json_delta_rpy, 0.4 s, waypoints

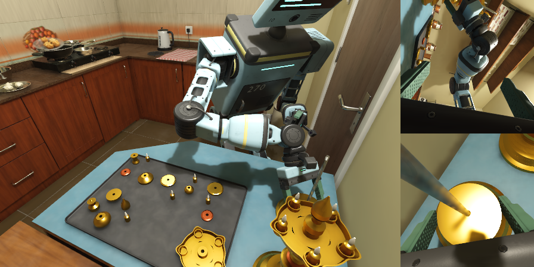R 622 -207 64, 64 -3 -77, -7 -100 -1, 93. L 348 -37 122, 53 -82 21, 2 26 96, 110. Base. Camera 858 -633 578, -77 31 -56, 38 93 -1

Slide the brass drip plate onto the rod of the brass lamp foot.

{"right": {"position": {"x": 0.6, "y": -1.0, "z": -4.9}, "rotation": {"roll": 0.1, "pitch": 0.1, "yaw": -0.5}, "grip": 0.98}, "left": {"position": {"x": -0.2, "y": 0.0, "z": -0.1}}, "base": {"forward": -0.1, "left": 0.0, "turn_left": 0.0}}
